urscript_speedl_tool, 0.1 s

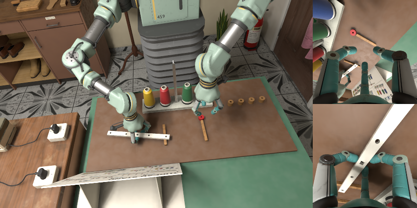R -187 867 547, 4 100 0, 16 0 99, 27, tips 0 -25 132, 17 10 132, -16 10 133. L 116 720 556, 0 100 0, 89 1 -45, 46, tips 0 31 146, 27 -16 147, -27 -16 146. Base. Camera 878, -9 76 64, 99 12 0

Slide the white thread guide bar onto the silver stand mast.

speedl(in_tool([0.000, 0.000, 0.000, 0.00, 0.00, 0.00]), a=5) # right
rq_move(239) # right
set_thumb([0.000, 0.011, -0.003]) # right
set_index([0.000, 0.000, 0.000]) # right
set_middle([0.010, -0.007, -0.004]) # right
speedl(in_tool([0.000, 0.000, 0.000, 0.00, 0.00, 0.00]), a=5) # left
rq_move(172) # left
set_thumb([0.000, 0.000, 0.000]) # left
set_index([0.000, 0.000, 0.000]) # left
set_middle([0.000, 0.000, 0.000]) # left
set_base([0.000, 0.000, 0.00])
